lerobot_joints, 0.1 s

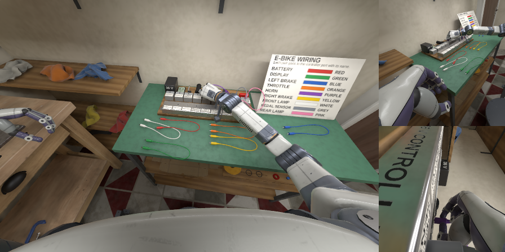R joints 41 30 -45 86 27 -24 -39, 738 -139 69, 86 -14 -49, 30 92 25, 0, tips 13 35 106, 19 55 108, 7 45 63, -10 44 56, -22 42 51. L joints 78 95 -81 83 146 -83 -49, 390 479 183, -25 -49 -84, -75 64 -15, 24, tips 15 -28 124, 21 -66 125, 4 -66 125, -12 -67 122, -27 -69 109. Torso joints 674. Base. Camera 124 -4 538, 61 -3 -79, -5 -100 0
{"right_j1.pos": 40.8, "right_j2.pos": 30.2, "right_j3.pos": -44.7, "right_j4.pos": 85.8, "right_j5.pos": 27.4, "right_j6.pos": -23.8, "right_j7.pos": -38.6, "right_grip.pos": 0, "right_thumb_x.pos": 12.6, "right_thumb_y.pos": 34.9, "right_thumb_z.pos": 106.5, "right_index_x.pos": 18.8, "right_index_y.pos": 55.3, "right_index_z.pos": 108.4, "right_middle_x.pos": 6.6, "right_middle_y.pos": 44.8, "right_middle_z.pos": 62.7, "right_ring_x.pos": -10.3, "right_ring_y.pos": 43.6, "right_ring_z.pos": 56.0, "right_little_x.pos": -22.1, "right_little_y.pos": 41.7, "right_little_z.pos": 50.6, "left_j1.pos": 77.7, "left_j2.pos": 95.0, "left_j3.pos": -81.0, "left_j4.pos": 83.3, "left_j5.pos": 146.4, "left_j6.pos": -83.0, "left_j7.pos": -48.8, "left_grip.pos": 25, "left_thumb_x.pos": 15.1, "left_thumb_y.pos": -27.5, "left_thumb_z.pos": 124.4, "left_index_x.pos": 21.0, "left_index_y.pos": -66.1, "left_index_z.pos": 125.4, "left_middle_x.pos": 4.1, "left_middle_y.pos": -66.5, "left_middle_z.pos": 125.0, "left_ring_x.pos": -12.4, "left_ring_y.pos": -67.2, "left_ring_z.pos": 121.7, "left_little_x.pos": -27.4, "left_little_y.pos": -68.8, "left_little_z.pos": 109.3, "t1.pos": 673.7, "forward.pos": 0.0, "left.pos": 0.0, "turn_left.pos": 0.0}

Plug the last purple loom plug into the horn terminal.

{"right_j1.pos": 40.1, "right_j2.pos": 29.9, "right_j3.pos": -43.8, "right_j4.pos": 86.4, "right_j5.pos": 26.1, "right_j6.pos": -23.8, "right_j7.pos": -38.3, "right_grip.pos": 0, "right_thumb_x.pos": 19.9, "right_thumb_y.pos": 55.7, "right_thumb_z.pos": 93.4, "right_index_x.pos": 23.0, "right_index_y.pos": 35.5, "right_index_z.pos": 94.2, "right_middle_x.pos": 6.6, "right_middle_y.pos": 44.8, "right_middle_z.pos": 62.8, "right_ring_x.pos": -10.8, "right_ring_y.pos": 43.3, "right_ring_z.pos": 55.2, "right_little_x.pos": -21.3, "right_little_y.pos": 40.9, "right_little_z.pos": 51.4, "left_j1.pos": 77.7, "left_j2.pos": 95.1, "left_j3.pos": -81.0, "left_j4.pos": 83.3, "left_j5.pos": 146.4, "left_j6.pos": -83.0, "left_j7.pos": -48.8, "left_grip.pos": 24, "left_thumb_x.pos": 15.2, "left_thumb_y.pos": -27.5, "left_thumb_z.pos": 124.4, "left_index_x.pos": 21.0, "left_index_y.pos": -66.4, "left_index_z.pos": 124.7, "left_middle_x.pos": 4.1, "left_middle_y.pos": -65.8, "left_middle_z.pos": 125.5, "left_ring_x.pos": -12.4, "left_ring_y.pos": -67.1, "left_ring_z.pos": 121.7, "left_little_x.pos": -27.3, "left_little_y.pos": -68.6, "left_little_z.pos": 109.3, "t1.pos": 673.5, "forward.pos": 0.0, "left.pos": 0.1, "turn_left.pos": 0.0}
